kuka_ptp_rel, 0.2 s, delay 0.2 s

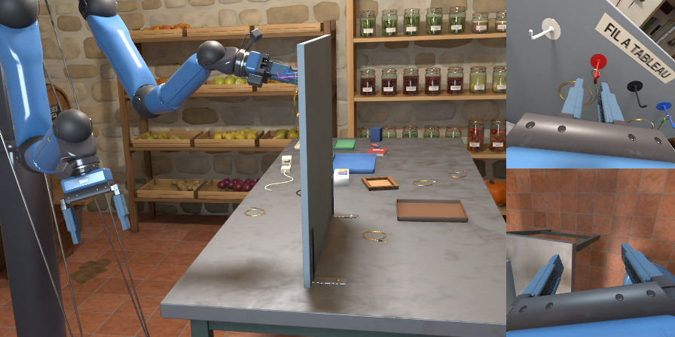R joints 42 1 114 3 -95 -146, 403 -491 982, 29 -20 -94, -93 -28 -23, 94. L joints -32 34 88 -40 -57 -123, 740 -53 1247, 96 4 -27, 14 -92 38, 26. Torso joints 785. Base. Camera 1017 -1584 1394, -24 94 -24, 97 24 -5

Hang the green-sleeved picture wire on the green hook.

R: PTP_REL {A1 -0.03, A2 0.17, A3 -0.33, A4 -0.02, A5 0.09, A6 0.02}
L: PTP_REL {A1 -3.42, A2 0.09, A3 -0.76, A4 -2.30, A5 0.02, A6 3.94}
